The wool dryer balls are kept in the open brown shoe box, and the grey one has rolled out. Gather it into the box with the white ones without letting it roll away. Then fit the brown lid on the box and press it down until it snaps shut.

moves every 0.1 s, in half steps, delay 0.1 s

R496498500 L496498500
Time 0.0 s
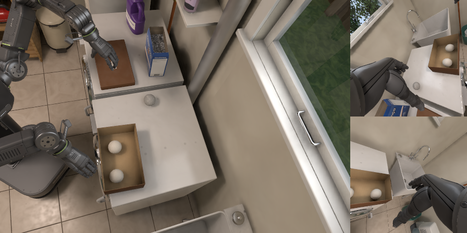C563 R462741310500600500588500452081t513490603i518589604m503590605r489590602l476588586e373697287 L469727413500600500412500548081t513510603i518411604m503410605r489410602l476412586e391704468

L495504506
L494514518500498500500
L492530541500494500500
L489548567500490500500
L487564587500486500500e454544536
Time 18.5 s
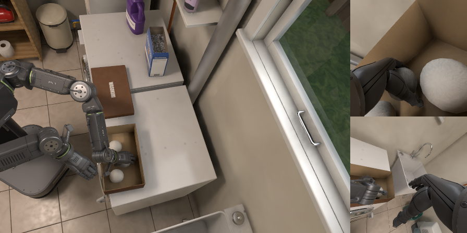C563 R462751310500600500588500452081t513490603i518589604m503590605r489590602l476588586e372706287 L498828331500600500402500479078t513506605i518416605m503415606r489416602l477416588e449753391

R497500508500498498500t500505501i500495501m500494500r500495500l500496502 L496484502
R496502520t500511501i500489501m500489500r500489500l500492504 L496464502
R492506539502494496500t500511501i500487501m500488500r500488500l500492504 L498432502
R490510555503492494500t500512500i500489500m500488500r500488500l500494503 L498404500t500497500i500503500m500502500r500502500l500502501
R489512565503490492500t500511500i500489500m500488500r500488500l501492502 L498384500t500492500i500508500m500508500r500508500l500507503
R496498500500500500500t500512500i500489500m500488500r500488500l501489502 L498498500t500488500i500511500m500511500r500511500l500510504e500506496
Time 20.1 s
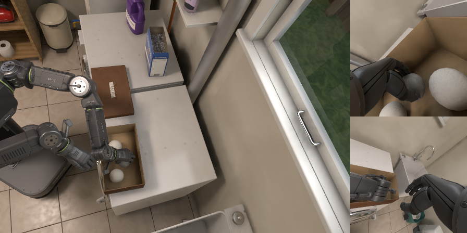C563 R461752316502600501589499455029t513520604i518561605m503562605r490563602l477565592e373706288 L498818331500600500402500479052t513492605i518429606m503427606r489430603l477431592e449748393

Lt500493499
hold
Li500504499l500501500
Lt499493500m500505500
L498490502t500497500i500501500m500502500
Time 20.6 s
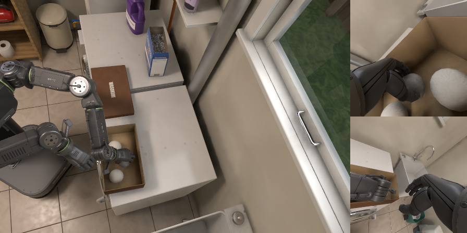C563 R461752316502600501589499455033t513516605i518562605m503562606r490563602l477565592e373706288 L498818331500600500402500479050t513492604i518430605m503427606r489430603l477432592e449748393

L497474506t501500500i500499501m500499500r500499500l500499500
L494450521t500501500i500498501m500498500l500498500
L488426543t500503500i500497500m500497500r500497500l500496500
L481408564t499509500i500492500m500493500r500491500l500492499e491430569
L480400578t499505500i500496499m500499499r500496500l500492499e484422579
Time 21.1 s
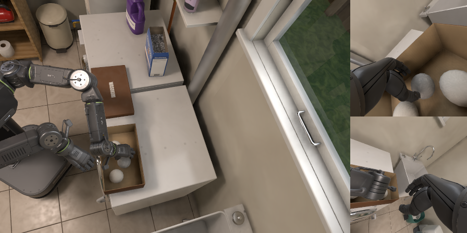C563 R462752315502600501589499455033t513516605i518562605m503562606r490563602l477565592e373706288 L497809336500600500402500479054t513493604i518428606m503425606r489428603l477429592e449744398

L481412593500500500500t500496500i500502499m500505499r500503499l500501500e481434593
L485436607498498500500t500495500i500503500m500505500r500504499e479462608
R498500500 L490462620496498500500t500495500i500505500m500505500r500504500e478486620
L493484628494496499500t500494500i500505500m500502500e473506628
R497500510500498498500 L493496632492496499500t501480497i500511499m501505499e467520629
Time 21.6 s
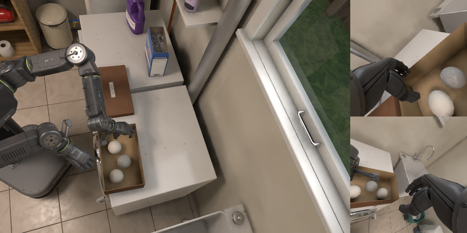C563 R461752316502600501589499455033t513516605i518562605m503562606r490563602l477565592e373706288 L494794358501600498402501478051t513492605i518429605m503429605r489429602l477428592e444732421

R494504521500496498500 L491502634492496499500t500495500i500503500m500502500e459532629
R491508549503492494500 L487504631492496499500t500506500i500497500m500500501e449542628
R490514579503488492500 L483506631494498497500t499511501m500499501e442552619
R488520603503484488500 L479510631494496497500
R486526615505482488500 L477512628494496497500
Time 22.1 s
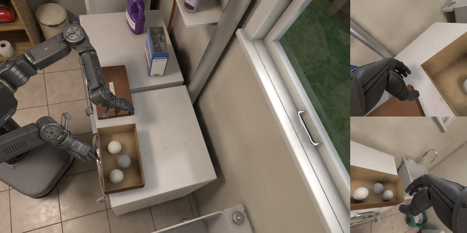C563 R461754326505600502592496460033t513516605i518562605m503562606r490563602l477565592e373705291 L492795388503600491403501476047t513490604i518431605m503430606r489430602l477428592e434739451

R486530617505480488500e529516531 L471516626492496499500
R488536617505480486500e544538519 L469516626492498499500
R491544614505478486500e555558512 L463520625492496497500e396598574
R493552610507478487500e563572512 L461522623492496497500e389580561
R498562604507478487500e565586513 L457522626494496497500e382560550
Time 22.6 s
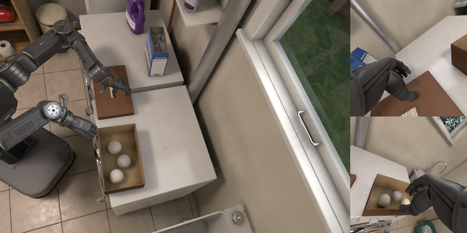C563 R459762353514599507596488474033t513516605i518562605m503562606r490563602l477565592e380710297 L486799416505599484404500473048t512491605i518430605m503430606r489430602l477428592e414761473

R500572599508478485500e567600517 L454522622494496497500e381544540
R503582591508478485500e564614519 L448528619494496497500
R506590581506476484500e558626518 L444530617494496497500
R511600571506476484500e549638515 L440532615492496499500
R514606562506478484500e538644518 L438534612492496499500
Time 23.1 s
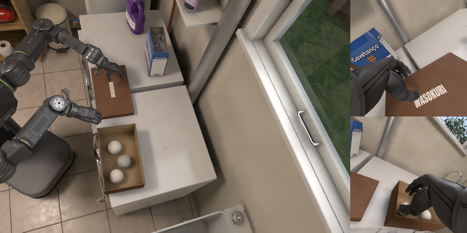C563 R461780374523596514597479491033t513516605i518562605m503562606r490563602l477565592e394732300 L476805444507597479404501470048t512491605i518430605m503430606r489430602l477428592e386773482

R517612550506480484500e525644515 L437536610492496499500
R518616542505480486500e512646517 L433536606492496497500
R519616534505480486500e502638518 L431538602492496497500
R519614530505482486500e492632521 L432538598492496497500
R516598524503484488500e486608519 L441532585
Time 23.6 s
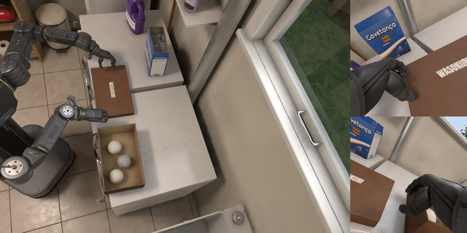C563 R466805385529593522595469505033t513516605i518562605m503562606r490563602l477565592e399764304 L462814468510596473405500468048t512491605i518430605m503430606r489430602l477428592e362780480

R511574515503488492500e484586517 L456522562496498500500e459502490
R505544507e487556511 L474512536
R502520500 L488504515
R500506498500500498500 L496500504
hold
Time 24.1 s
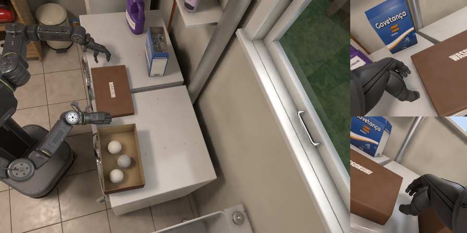C563 R468817389532591526593465511033t513516605i518562605m503562606r490563602l477565592e397781307 L455818479510595470406500467048t512491605i518430605m503430606r489430602l477428592e353782478

hold
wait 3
R494498497
hold
hold
hold
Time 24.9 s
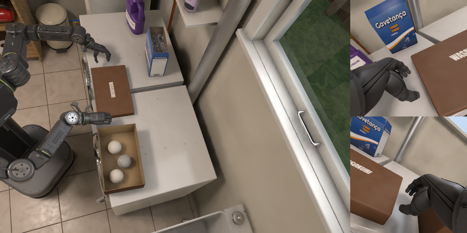C563 R468817388532591526593464511033t513516605i518562605m503562606r490563602l477565592e397781307 L455818479510595471406500467048t512491605i518430605m503430606r489430602l477428592e353782478

R498500500 L496502500
R498512500 L496512498e498490502
R496528500 L499528494e499478506
R494546499 L499546490e503466510
R494556503e499512512 L500556484e507460511
R493544511e502498518 L500544480e509466511
